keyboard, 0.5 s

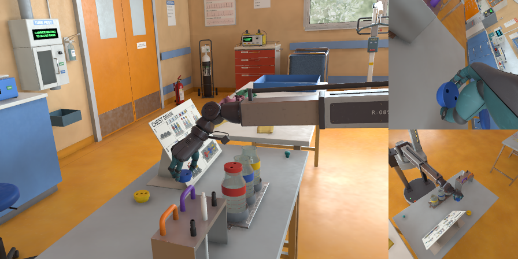R -68 488 1069, -21 95 24, -75 0 -67, 51, tips 15 13 122, 24 79 123, 6 78 123, -8 28 67, -16 30 58. Base. Camera 1374, -2 30 95, 100 6 0

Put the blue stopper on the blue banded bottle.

> d47 r46 w4 e20 j1 x14 ring 0 0 -2 little 0 1 -1
